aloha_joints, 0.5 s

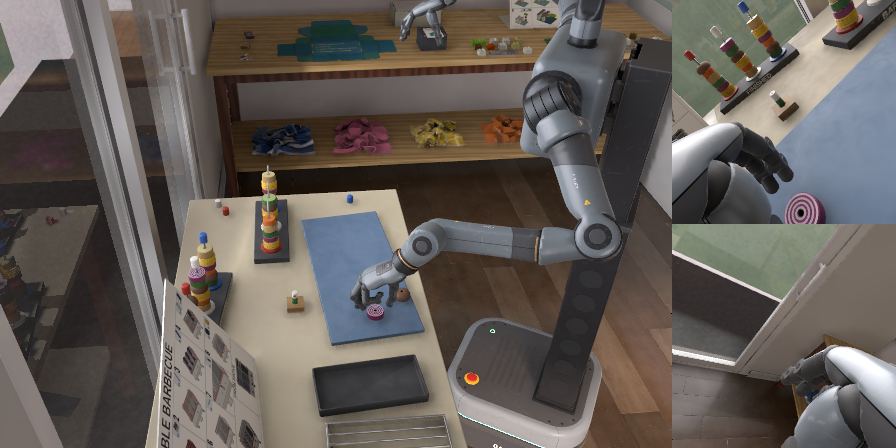R joints 50 92 -32 109 -98 71 -146, 542 -270 393, 0 0 -100, 100 0 0, 96, tips 17 -13 122, 29 106 123, 6 107 125, -18 107 121. L joints -42 35 14 121 22 -49 31, 324 518 56, 0 0 -100, -88 -47 0, 46, tips 16 -15 124, 26 -78 124, 6 -78 125, -13 -41 67. Torso joints 735. Base. Camera -119 1554 1121, 38 -71 -60, -89 -46 -1
[-0.738, 0.618, 0.239, 2.106, 0.380, -0.852, 0.546, 0.48, 0.016, -0.015, 0.124, 0.026, -0.078, 0.124, 0.006, -0.078, 0.125, -0.013, -0.041, 0.067, 0.873, 1.605, -0.553, 1.905, -1.713, 1.245, -2.543, 1.00, 0.017, -0.013, 0.122, 0.029, 0.106, 0.123, 0.006, 0.107, 0.125, -0.018, 0.107, 0.121, 0.735, 0.000, 0.000, 0.000]

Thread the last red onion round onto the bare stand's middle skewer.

[-0.706, 0.587, 0.197, 2.030, 0.339, -0.797, 0.534, 0.34, 0.016, -0.023, 0.124, 0.026, -0.073, 0.124, 0.006, -0.069, 0.125, -0.013, -0.041, 0.067, 0.874, 1.603, -0.553, 1.904, -1.714, 1.246, -2.543, 1.00, 0.017, -0.013, 0.122, 0.029, 0.106, 0.124, 0.006, 0.107, 0.125, -0.018, 0.107, 0.121, 0.735, 0.000, 0.000, 0.000]
